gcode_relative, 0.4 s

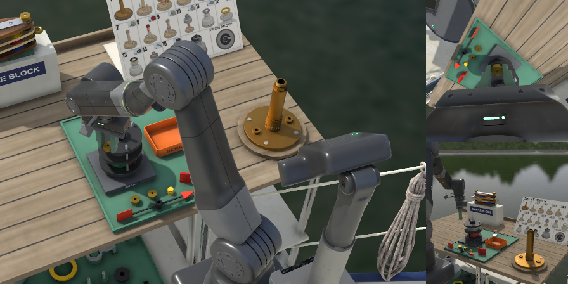R 515 142 198, 1 0 -100, 73 69 0, 24. Base. Camera -601 515 1580, 56 -34 -76, -46 -89 6

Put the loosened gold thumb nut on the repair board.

G91 G1 X-36.8 Y3.1 Z-39.3 A0.1 B0.1 C-45.5 S0.4
